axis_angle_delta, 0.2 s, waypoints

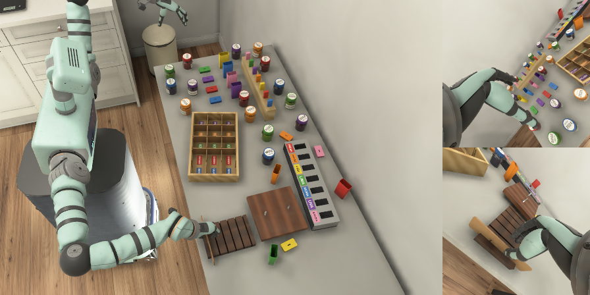R 516 -402 923, 0 0 -100, 98 19 0, 22, tips 12 22 105, 18 57 105, 3 56 105. L 440 344 1248, 0 0 -100, -100 0 0, 81, tips 13 10 103, 18 -89 104, 3 -90 105. Base. Camera 520 -878 2158, 5 56 -82, 100 -9 0

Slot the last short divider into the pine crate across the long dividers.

right position: 0.0 0.0 -0.9; gripper: 1.3; thumb: 0.0 0.6 0.0; index: 0.0 -0.6 0.0; middle: 0.0 -0.5 0.0
left position: 0.0 0.0 0.0
base: 0.0 0.0 0.0
